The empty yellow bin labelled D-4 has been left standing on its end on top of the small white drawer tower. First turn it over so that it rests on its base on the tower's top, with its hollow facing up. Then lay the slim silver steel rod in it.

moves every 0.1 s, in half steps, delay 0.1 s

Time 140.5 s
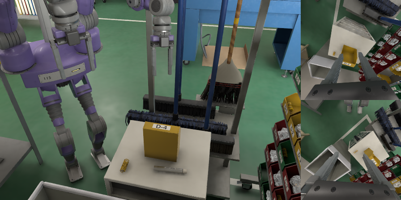C536 R443596415500600500586500551080e368532487 L508627456499594465598508519049e437527540

L472564446473524495500
L472564446475524495500
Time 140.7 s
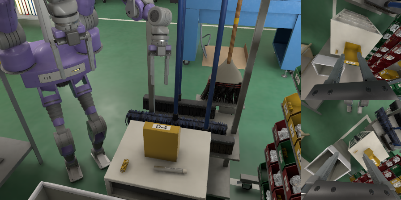C536 R443596415500600500586500551080e368532487 L505634450497590456599508509040e439528538

L473564444474526497500
L473564444472526496500
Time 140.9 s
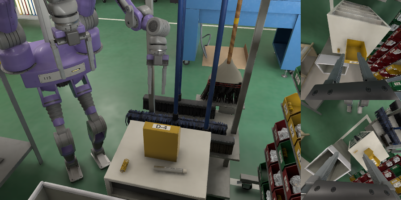C536 R443596415500600500586500551080e368532487 L502641444494585448600506499040e442531534

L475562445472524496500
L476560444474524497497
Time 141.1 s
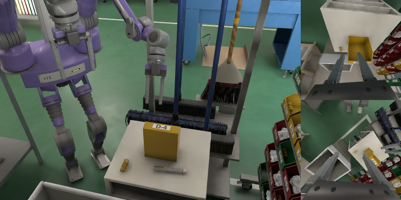C536 R443596415500600500586500551080e368532487 L499649437489578438599504487040e449537527

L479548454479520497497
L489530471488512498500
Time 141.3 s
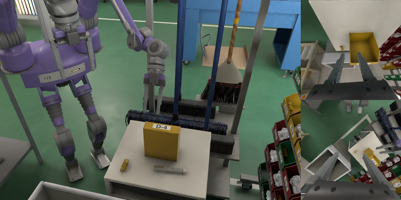C536 R443596415500600500586500551080e368532487 L497654432485573434598502480040e451540524

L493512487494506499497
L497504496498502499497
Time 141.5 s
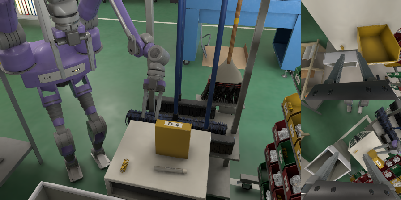C536 R443596415500600500586500551080e368532487 L496657430483571432597500477040e454544521

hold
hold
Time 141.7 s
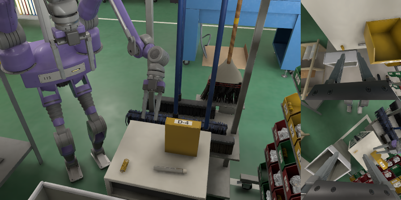C536 R443596415500600500586500551080e368532487 L495657429483571431597500476037e454545521

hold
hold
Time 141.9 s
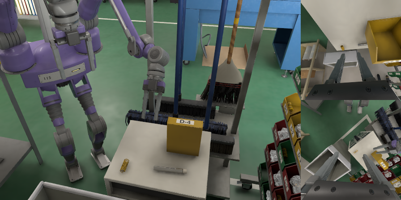C536 R443596415500600500586500551080e368532487 L495657429483571431597500476037e454545521

L515486515
L530474532
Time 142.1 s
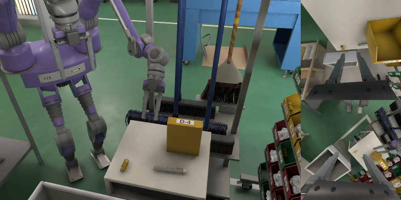C536 R443596415500600500586500551080e368532487 L497656430483571431597500476037e454544522

L547464548
L557460554500498500500
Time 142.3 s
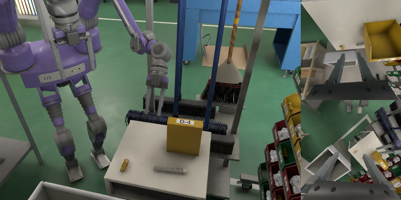C536 R443596415500600500586500551080e368532487 L501652435483571431597500476037e455542525

L567468548
L570486531500498500500
